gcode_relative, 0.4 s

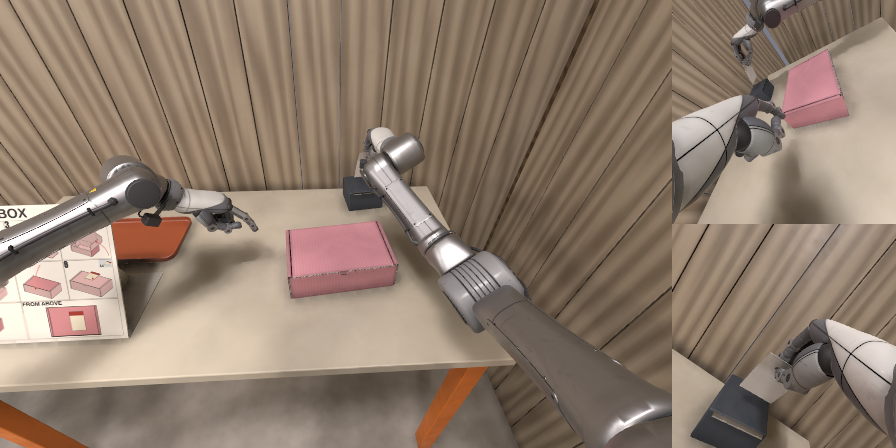R 954 -130 986, 56 7 -83, 82 12 56, 0, tips 18 47 132, 25 59 134, 6 59 134, -12 55 130. L 672 244 926, 5 -8 -100, -53 84 -9, 0, tips 27 -85 102, 31 -118 131, 5 -44 70, -11 -41 63. Base. Head -2 39. Camera 142 -1 1400, 77 -2 -64, -3 -100 0

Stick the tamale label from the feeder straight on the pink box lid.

T1 G91 G1 X-37.0 Y14.5 Z-1.1 A0.4 B-3.3 C0.5 S0.0
T1 M100 (thumb) -1.5 -1.1 0.0
